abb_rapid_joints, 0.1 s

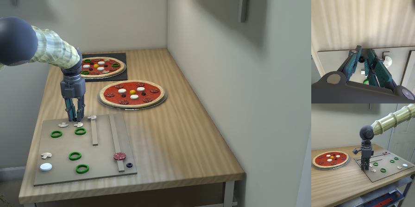R joints 118 30 59 121 104 65 10, 590 -27 27, 0 0 -100, 95 -32 0, 21. Torso joints 565. Camera 685 -1385 715, 14 89 -44, 99 -16 -1
MoveAbsJ [117.8,30.1,59.3,121.2,104.0,65.1,10.0], vmax, fine, tool0;
g_MoveTo 20.6;
Set_torso [565.4];

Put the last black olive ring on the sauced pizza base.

MoveAbsJ [117.9,30.1,59.4,121.3,104.0,65.1,10.1], vmax, fine, tool0;
g_MoveTo 17.7;
